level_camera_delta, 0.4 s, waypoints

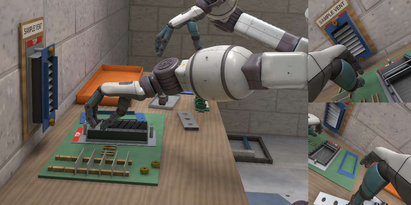R 104 254 1609, 0 100 0, -100 0 3, 119, tips 21 -14 152, 30 130 154, 6 130 155. L -138 417 1278, -42 91 1, 91 42 0, 10, tips 21 -43 153, 30 -73 154, 6 -74 154. Base. Camera 512, 1 26 96, 100 -5 0

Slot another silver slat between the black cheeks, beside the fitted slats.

R500500500 L466505378499506462501t500500500i500500500m500501500 B500500500
